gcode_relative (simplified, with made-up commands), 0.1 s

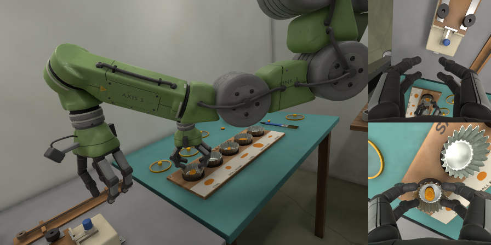R 431 202 39, 4 -5 -100, -79 -61 0, 41, tips 19 -28 130, 18 29 130, -18 28 130, -18 -29 130. L 342 516 166, 0 0 -100, 96 27 0, 34, tips 19 26 147, 18 -25 147, -18 -25 147, -18 25 146. Base. Camera -82 623 413, 74 -60 -30, -66 -74 -15

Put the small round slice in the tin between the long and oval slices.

T1 G91 G1 X1.0 Y-3.4 Z12.0
T2 G91 G1 X0.0 Y0.0 Z0.0 A0.0 B0.0 C0.0 S34.8
